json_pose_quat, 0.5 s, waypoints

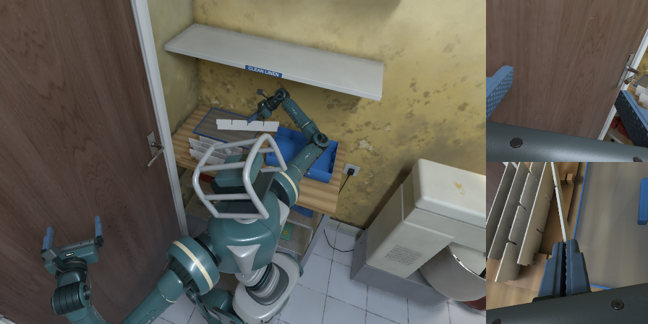R 447 -505 166, 47 56 -68, 67 -73 -13, 2. L 326 395 344, 90 -44 -7, -44 -90 -5, 110. Base. Camera -272 398 1066, 44 -53 -73, -73 -68 5
{"right": {"position": [0.447, -0.505, 0.166], "rotation": [0.199, -0.864, -0.307, -0.345], "gripper": 0.002}, "left": {"position": [0.326, 0.395, 0.344], "rotation": [0.138, 0.709, -0.182, 0.668], "gripper": 0.110}, "base": [0.000, 0.000, 0.000]}

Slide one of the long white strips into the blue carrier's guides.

{"right": {"position": [0.447, -0.507, 0.173], "rotation": [0.151, -0.846, -0.357, -0.367], "gripper": 0.000}}
